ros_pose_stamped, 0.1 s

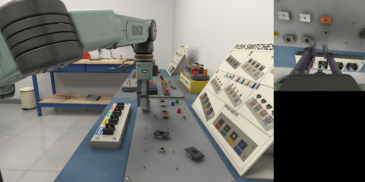R 681 27 49, -1 0 -100, -18 -98 0, 22. Base. Camera 541 -551 246, 19 95 -25, 98 -20 0
pose: {position: {x: 0.6807, y: 0.0272, z: 0.0488}, orientation: {x: -0.996, y: 0.091, z: 0.003, w: 0.001}}
gripper: {position: 0.0217}
base: {forward: 0.0000, left: 0.0000, turn_left: 0.000}

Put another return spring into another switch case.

pose: {position: {x: 0.7119, y: 0.0019, z: 0.0381}, orientation: {x: -0.997, y: 0.073, z: 0.000, w: 0.000}}
base: {forward: -0.0001, left: -0.0002, turn_left: 0.000}
